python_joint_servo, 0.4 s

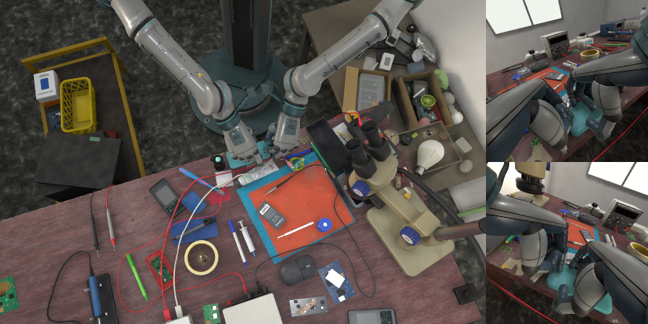R joints 100 -5 60 71 91 26 -137, 531 255 13, -19 31 -93, 81 59 3, 16, tips 17 23 104, 17 72 105, 6 36 86, -9 32 78, -19 32 71. L joints 87 88 74 125 25 46 -97, 525 277 21, 25 -37 -90, -91 -40 -8, 0, tips 22 -45 80, 19 -47 118, 6 -36 87, -9 -32 78, -20 -32 71. Torso joints 691. Camera 860 341 1011, -27 -11 -96, -32 95 -2
right.servo_j([1.737, -0.094, 1.046, 1.231, 1.591, 0.453, -2.391])
right.gripper.move(0.016)
right.move_thumb(0.017, 0.023, 0.104)
right.move_index(0.017, 0.072, 0.105)
right.move_middle(0.006, 0.036, 0.086)
right.move_ring(-0.009, 0.032, 0.078)
right.move_little(-0.019, 0.032, 0.071)
left.servo_j([1.521, 1.543, 1.284, 2.185, 0.436, 0.798, -1.697])
left.gripper.move(0.000)
left.move_thumb(0.022, -0.045, 0.080)
left.move_index(0.019, -0.047, 0.118)
left.move_middle(0.006, -0.036, 0.087)
left.move_ring(-0.009, -0.032, 0.078)
left.move_little(-0.020, -0.032, 0.071)
torso.move(0.691)

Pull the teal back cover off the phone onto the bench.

right.servo_j([1.738, -0.095, 1.051, 1.226, 1.596, 0.459, -2.401])
right.move_thumb(0.017, 0.023, 0.105)
right.move_index(0.017, 0.072, 0.106)
right.move_middle(0.006, 0.036, 0.087)
right.move_ring(-0.009, 0.031, 0.078)
right.move_little(-0.018, 0.032, 0.071)
left.servo_j([1.520, 1.546, 1.284, 2.186, 0.438, 0.795, -1.698])
left.move_index(0.018, -0.049, 0.119)
